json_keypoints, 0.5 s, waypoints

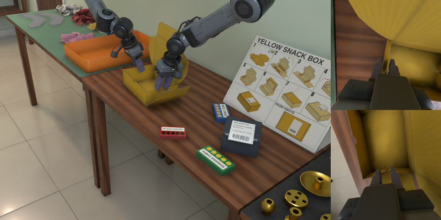R 144 -91 71, -10 30 -95, 99 -9 -13, 28. L 174 123 66, 37 -3 -93, -10 -100 0, 22. Base. Camera -537 -1030 666, 51 68 -52, 81 -58 4
{"right": {"points": [156.1, -127.1, 185.2, 120.8, -88.6, 74.5, 168.1, -92.7, 68.4]}, "left": {"points": [129.8, 126.8, 177.2, 171.6, 102.0, 65.5, 175.7, 143.7, 65.6]}, "base": [0.0, 0.0, 0.000]}

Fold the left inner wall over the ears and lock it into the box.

{"right": {"points": [156.6, -129.0, 175.0, 120.1, -91.8, 64.1, 168.6, -96.3, 57.5]}, "left": {"points": [165.0, 121.4, 209.9, 167.7, 106.7, 89.9, 170.6, 136.5, 90.0]}}
